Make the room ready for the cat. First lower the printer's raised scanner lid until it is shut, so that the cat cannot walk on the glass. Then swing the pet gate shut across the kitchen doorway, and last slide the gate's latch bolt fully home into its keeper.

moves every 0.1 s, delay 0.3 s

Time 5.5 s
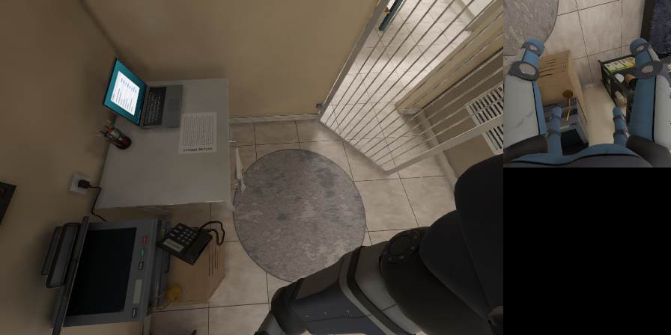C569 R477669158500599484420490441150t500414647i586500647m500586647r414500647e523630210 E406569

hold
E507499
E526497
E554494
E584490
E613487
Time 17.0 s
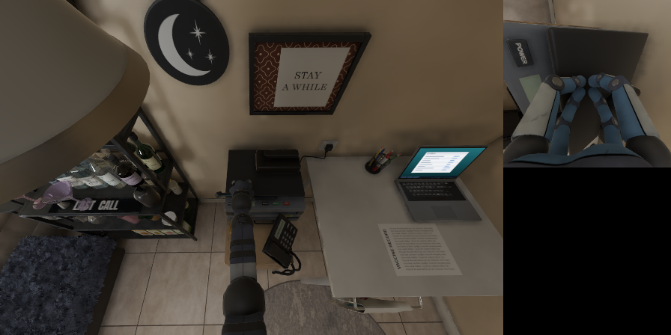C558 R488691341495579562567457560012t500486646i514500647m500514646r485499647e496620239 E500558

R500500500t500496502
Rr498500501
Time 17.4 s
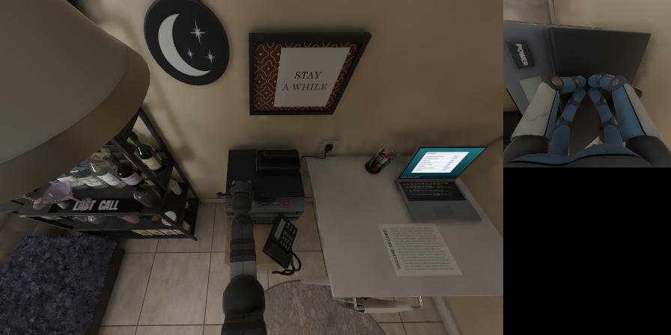C558 R488693341495579562567457560012t500486646i514500647m500514646r486500647e496620240 E500558

hold
Rt500497502
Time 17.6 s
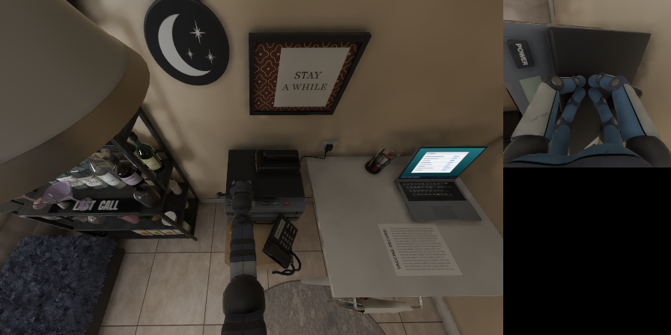C558 R488692341495579561567457560012t500485646i514500647m500514646r485500647e496620240 E500558

hold
R500494497500499499500r501500500
R501484493501497497500
R502475486503494495500t500501500
R503471479504492494500t500502499
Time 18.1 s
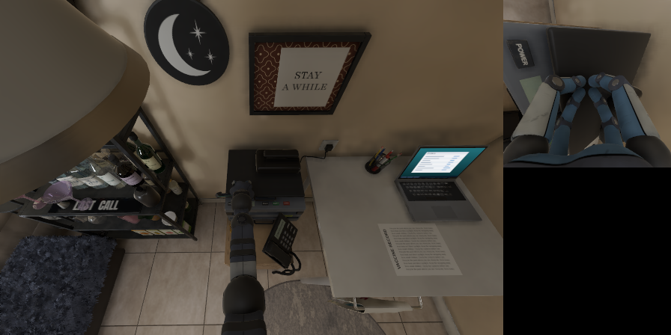C558 R488692341495579561567457561013t500485647i514500647m500514646r485500647e496620240 E500558

R504476474504490492500
R504484474504488489500t500502499
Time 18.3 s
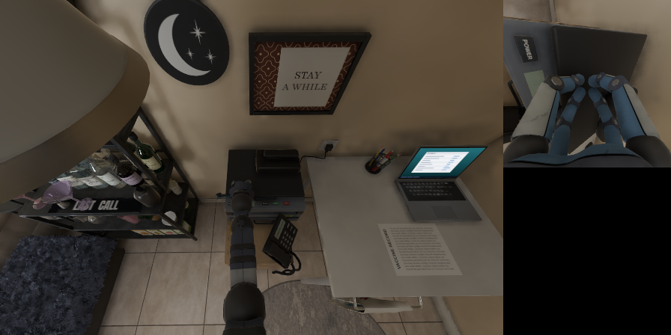C558 R489688339496578562564454562015t500483648i514500647m500514646r485500647e496623236 E500558

R504490472504487488500t500501499
R504493470503487488500
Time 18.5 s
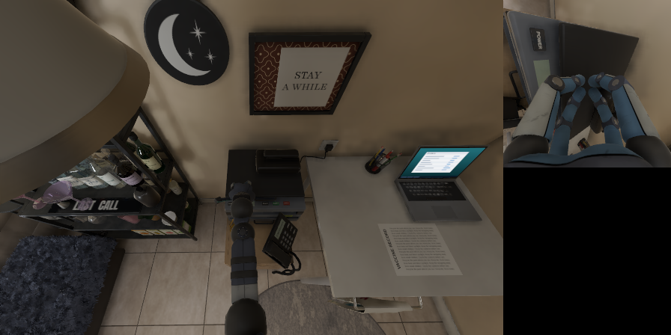C558 R489682333495577564557450565013t500485648i514500647m500514646r486500647e497628229 E500558

R505496469503488488500
R504497469503488488500
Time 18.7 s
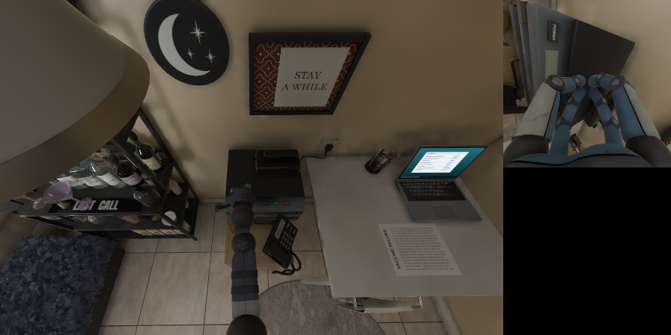C558 R490679328496575566546443568012t500485647i514500647m500514646r486500647e497633221 E500558

R504500468503487488500
R504501469503487488500
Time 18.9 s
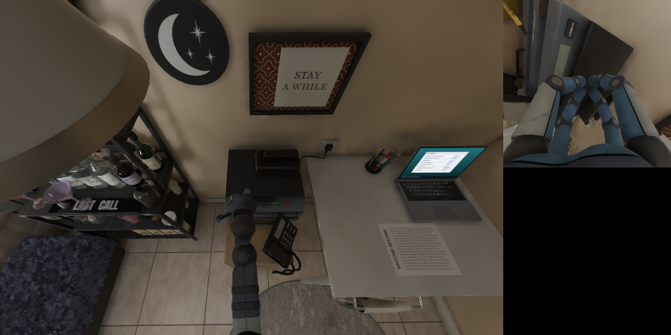C558 R491678321496574567534438571012t500486646i514500647m500514646r486500647e498636214 E500558

R505502469502488488500
R504502468502488487500
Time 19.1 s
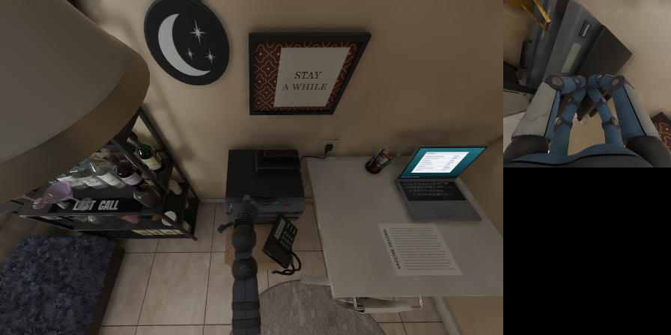C558 R492677314496573568522434572012t500486646i514500647m500514646r486500647e498639207 E500558

R505503468502488487500
R505503468501488488500
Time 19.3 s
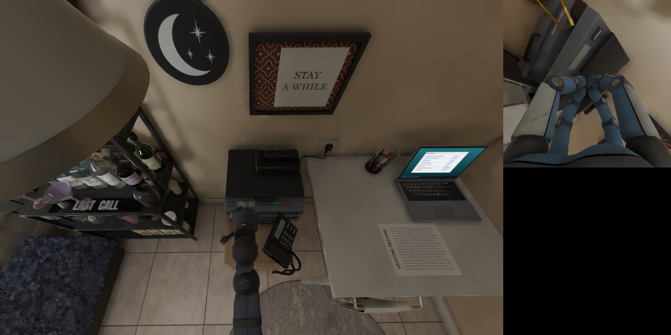C558 R493677307496572569508431572012t500486646i514500647m500514646r486500647e499641199 E500558

R505502469500488488500
R504503468500488487500
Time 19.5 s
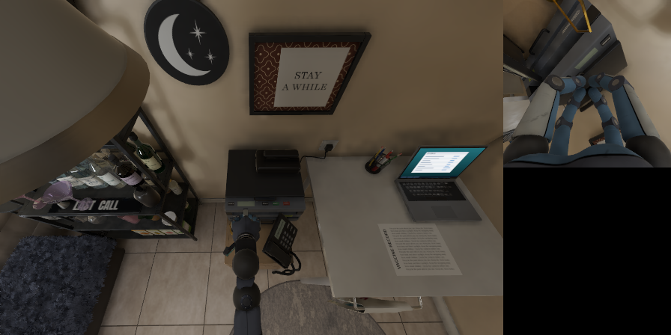C558 R494678300497571570495430571012t500486646i514500647m500514646r486500647e499642192 E500558

R504503468500488487500
R505503469500488487500
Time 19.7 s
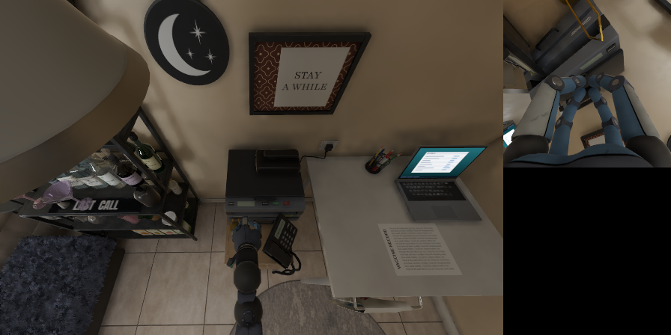C558 R495678293497571570482431570012t500486646i514500647m500514646r486500647e500642184 E500558

R505503469499488487500
R504503467498488487500
